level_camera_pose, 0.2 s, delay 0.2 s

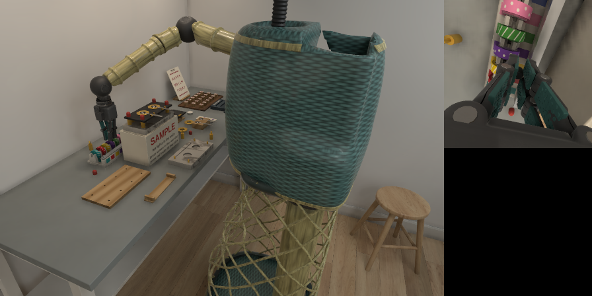R -502 621 1217, 0 100 1, 94 0 -34, 11. Base. Camera 1575, 1 49 87, 100 -2 0
R374655554500600501594500466011 B500500500

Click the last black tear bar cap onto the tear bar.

R373656531500600500594500466007
